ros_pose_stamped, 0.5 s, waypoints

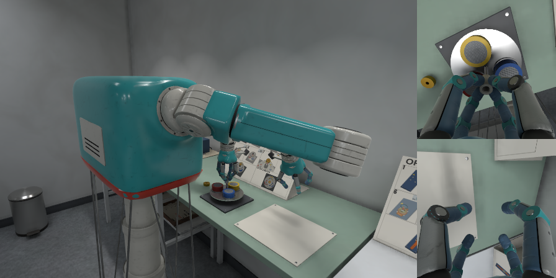R 479 -297 137, 43 -1 -90, 59 -75 29, 59, tips 0 -36 123, 37 0 123, 0 36 123, -36 0 123. L 389 -28 98, 1 -1 -100, 32 -95 1, 12, tips 0 12 123, 13 0 123, 0 -13 123, -13 0 123. Base. Camera -322 -720 532, 64 73 -26, 75 -66 0
right_pose: {position: {x: 0.4788, y: -0.2971, z: 0.1371}, orientation: {x: 0.913, y: 0.343, z: 0.203, w: 0.082}}
right_gripper: {position: 0.0592}
right_thumb: {thumb_x: 0.0000, thumb_y: -0.0363, thumb_z: 0.1229}
right_index: {index_x: 0.0372, index_y: 0.0000, index_z: 0.1235}
right_middle: {middle_x: 0.0000, middle_y: 0.0364, middle_z: 0.1234}
right_ring: {ring_x: -0.0365, ring_y: 0.0000, ring_z: 0.1229}
left_pose: {position: {x: 0.3887, y: -0.0277, z: 0.0980}, orientation: {x: 0.987, y: 0.162, z: 0.003, w: 0.006}}
left_gripper: {position: 0.0124}
left_thumb: {thumb_x: 0.0000, thumb_y: 0.0124, thumb_z: 0.1227}
left_index: {index_x: 0.0129, index_y: 0.0000, index_z: 0.1225}
left_middle: {middle_x: 0.0000, middle_y: -0.0134, middle_z: 0.1226}
left_ring: {ring_x: -0.0130, ring_y: 0.0000, ring_z: 0.1225}
base: {forward: 0.0000, left: 0.0000, turn_left: 0.000}

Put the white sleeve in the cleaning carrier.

right_pose: {position: {x: 0.4787, y: -0.2971, z: 0.1371}, orientation: {x: 0.913, y: 0.343, z: 0.203, w: 0.082}}
right_gripper: {position: 0.0594}
right_index: {index_x: 0.0371, index_y: 0.0000, index_z: 0.1235}
right_middle: {middle_x: 0.0000, middle_y: 0.0362, middle_z: 0.1234}
right_ring: {ring_x: -0.0361, ring_y: 0.0000, ring_z: 0.1228}
left_pose: {position: {x: 0.3893, y: -0.0286, z: 0.0700}, orientation: {x: 0.987, y: 0.163, z: 0.002, w: 0.006}}
left_gripper: {position: 0.0174}
left_thumb: {thumb_x: 0.0000, thumb_y: 0.0155, thumb_z: 0.1229}
left_index: {index_x: 0.0161, index_y: 0.0000, index_z: 0.1230}
left_middle: {middle_x: 0.0000, middle_y: -0.0167, middle_z: 0.1231}
left_ring: {ring_x: -0.0162, ring_y: 0.0000, ring_z: 0.1230}
base: {forward: 0.0001, left: 0.0000, turn_left: 0.000}
